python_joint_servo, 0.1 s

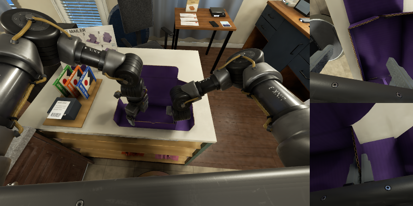R joints 80 13 -123 106 -66 -53 12, 516 -147 33, 57 -7 -82, -12 -99 0, 3. L joints 97 5 -116 107 -64 -3 67, 445 53 126, 4 -1 -100, 84 -54 4, 110. Torso joints 796. Base. Camera 119 -5 681, 57 -3 -82, -6 -100 0
right.servo_j([1.400, 0.227, -2.143, 1.855, -1.149, -0.924, 0.212])
right.gripper.move(0.003)
left.servo_j([1.688, 0.094, -2.018, 1.871, -1.112, -0.049, 1.171])
left.gripper.move(0.110)
torso.move(0.796)
base.move(0.000, 0.000, 0.000)

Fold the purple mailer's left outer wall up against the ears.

right.servo_j([1.384, 0.230, -2.157, 1.833, -1.100, -0.947, 0.167])
right.gripper.move(0.004)
left.servo_j([1.707, 0.157, -2.053, 1.870, -1.061, -0.049, 0.807])
